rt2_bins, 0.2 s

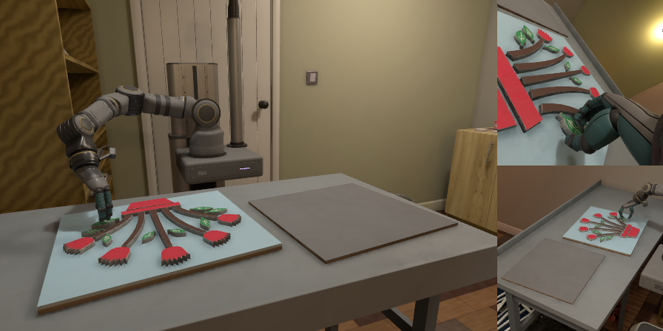R 451 -334 46, 0 0 -100, 94 34 0, 25, tips 12 21 104, 18 58 105, 3 58 105. Base. Camera 1211 -233 329, -92 32 -24, 33 94 -2

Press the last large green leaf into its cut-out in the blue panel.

0 124 127 125 128 128 128 172 128 128 128 128 128 128 128 128 128 128 128 128
